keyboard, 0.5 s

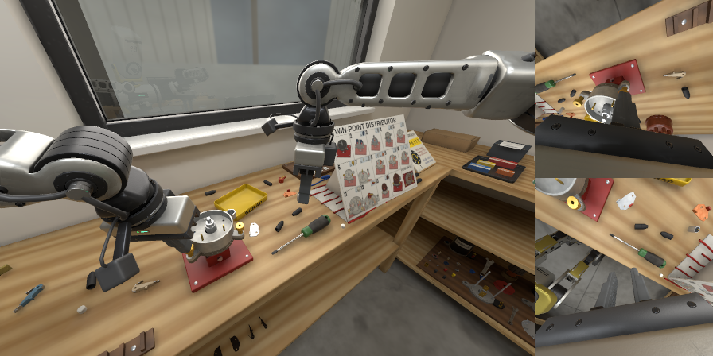R 80 226 314, 0 100 0, 25 0 97, 25. L -156 280 224, 11 95 29, -99 10 4, 0. Base. Head -18 31. Camera 414, 0 51 86, 100 0 0

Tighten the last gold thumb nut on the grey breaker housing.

L> a2 r6 s2 j1
